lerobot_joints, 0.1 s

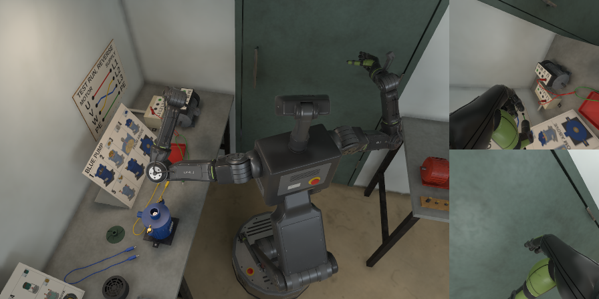R joints 10 61 55 132 66 -91 111, 379 -435 1264, 85 50 -17, 47 -86 -19, 96, tips 15 -12 123, 21 106 124, 4 106 125, -13 107 122, -28 104 102. L joints 60 69 -14 117 65 -101 -15, 442 416 1172, 29 50 -82, -87 50 0, 8, tips 17 -30 106, 18 -64 108, 6 -43 75, -10 -40 66, -21 -39 60. Torso joints 406. Base. Camera -636 445 2220, 59 -15 -80, -29 -96 -3
{"right_j1.pos": 10.2, "right_j2.pos": 61.0, "right_j3.pos": 55.4, "right_j4.pos": 131.6, "right_j5.pos": 66.3, "right_j6.pos": -90.6, "right_j7.pos": 111.3, "right_grip.pos": 100, "right_thumb_x.pos": 14.9, "right_thumb_y.pos": -12.0, "right_thumb_z.pos": 123.1, "right_index_x.pos": 21.1, "right_index_y.pos": 105.6, "right_index_z.pos": 124.2, "right_middle_x.pos": 3.9, "right_middle_y.pos": 106.3, "right_middle_z.pos": 125.3, "right_ring_x.pos": -12.5, "right_ring_y.pos": 106.7, "right_ring_z.pos": 121.6, "right_little_x.pos": -28.2, "right_little_y.pos": 104.4, "right_little_z.pos": 102.2, "left_j1.pos": 60.5, "left_j2.pos": 68.6, "left_j3.pos": -14.2, "left_j4.pos": 116.9, "left_j5.pos": 65.3, "left_j6.pos": -100.5, "left_j7.pos": -14.9, "left_grip.pos": 8, "left_thumb_x.pos": 17.1, "left_thumb_y.pos": -30.4, "left_thumb_z.pos": 106.2, "left_index_x.pos": 17.6, "left_index_y.pos": -63.8, "left_index_z.pos": 108.1, "left_middle_x.pos": 6.1, "left_middle_y.pos": -43.3, "left_middle_z.pos": 74.6, "left_ring_x.pos": -9.9, "left_ring_y.pos": -40.1, "left_ring_z.pos": 66.1, "left_little_x.pos": -21.1, "left_little_y.pos": -38.8, "left_little_z.pos": 59.8, "t1.pos": 406.2, "forward.pos": 0.0, "left.pos": 0.0, "turn_left.pos": 0.0}

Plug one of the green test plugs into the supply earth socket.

{"right_j1.pos": 10.3, "right_j2.pos": 61.1, "right_j3.pos": 55.3, "right_j4.pos": 131.6, "right_j5.pos": 66.3, "right_j6.pos": -90.5, "right_j7.pos": 111.4, "right_grip.pos": 100, "right_thumb_x.pos": 14.9, "right_thumb_y.pos": -12.0, "right_thumb_z.pos": 123.1, "right_index_x.pos": 21.1, "right_index_y.pos": 105.6, "right_index_z.pos": 124.3, "right_middle_x.pos": 3.9, "right_middle_y.pos": 106.3, "right_middle_z.pos": 125.3, "right_ring_x.pos": -12.6, "right_ring_y.pos": 106.7, "right_ring_z.pos": 121.6, "right_little_x.pos": -28.2, "right_little_y.pos": 104.3, "right_little_z.pos": 102.2, "left_j1.pos": 60.4, "left_j2.pos": 68.6, "left_j3.pos": -14.2, "left_j4.pos": 116.8, "left_j5.pos": 65.2, "left_j6.pos": -100.4, "left_j7.pos": -14.9, "left_grip.pos": 8, "left_thumb_x.pos": 17.0, "left_thumb_y.pos": -30.6, "left_thumb_z.pos": 106.2, "left_index_x.pos": 17.5, "left_index_y.pos": -63.6, "left_index_z.pos": 108.0, "left_middle_x.pos": 6.0, "left_middle_y.pos": -43.4, "left_middle_z.pos": 74.6, "left_ring_x.pos": -9.9, "left_ring_y.pos": -40.6, "left_ring_z.pos": 65.9, "left_little_x.pos": -21.7, "left_little_y.pos": -39.0, "left_little_z.pos": 59.3, "t1.pos": 406.2, "forward.pos": 1.6, "left.pos": 0.6, "turn_left.pos": 1.0}
